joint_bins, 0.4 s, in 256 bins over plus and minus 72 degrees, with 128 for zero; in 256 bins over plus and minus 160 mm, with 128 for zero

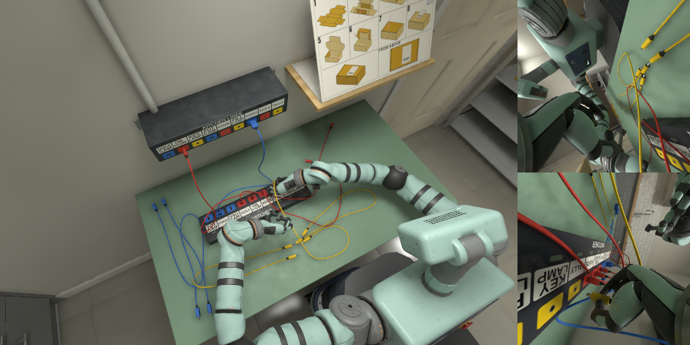R joints 96 15 -53 73 -132 50 115, 627 213 898, 72 30 -62, -34 94 6, 3, tips 15 27 91, 16 45 93, 5 38 53. L joints 72 107 -52 111 -30 77 3, 479 250 969, 56 -66 -50, 77 64 0, 13, tips 14 -21 90, 15 -57 92, 5 -37 62. Torso joints 106. Base. Camera 249 417 1806, 43 -18 -88, -43 -90 -3

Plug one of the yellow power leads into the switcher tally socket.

128 128 128 127 128 128 127 0 126 121 133 126 134 135 128 128 128 128 128 128 128 128 128 128 41 128 128 128 128 128 128 128 128 128 128 128 128 128
